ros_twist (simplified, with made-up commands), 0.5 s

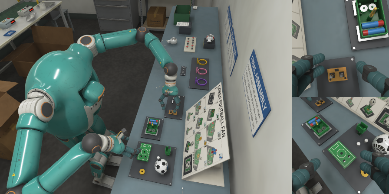R 408 -215 154, 41 50 -76, 77 -64 -1, 68, tips 0 -43 146, 12 42 146, -12 42 146. L 539 99 80, 5 -37 -93, -98 17 -12, 53, tips 0 36 146, 12 -34 147, -12 -35 146. Base. Camera 618 -634 936, -20 67 -72, 97 23 -6

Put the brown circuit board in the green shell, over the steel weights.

right_twist: {linear: {x: 0.000, y: 0.000, z: 0.000}, angular: {x: 0.00, y: 0.00, z: 0.00}}
right_gripper: {position: 0.068}
right_thumb: {thumb_x: 0.000, thumb_y: 0.000, thumb_z: 0.000}
right_index: {index_x: 0.000, index_y: 0.000, index_z: 0.000}
right_middle: {middle_x: 0.000, middle_y: 0.000, middle_z: 0.000}
left_twist: {linear: {x: 0.027, y: 0.047, z: -0.014}, angular: {x: -0.29, y: -0.04, z: 0.01}}
left_gripper: {position: 0.054}
left_thumb: {thumb_x: 0.000, thumb_y: 0.000, thumb_z: 0.000}
left_index: {index_x: 0.000, index_y: 0.000, index_z: 0.000}
left_middle: {middle_x: 0.000, middle_y: 0.000, middle_z: 0.000}
cmd_vel: {linear: {x: 0.000, y: 0.000}, angular: {z: 0.000}}
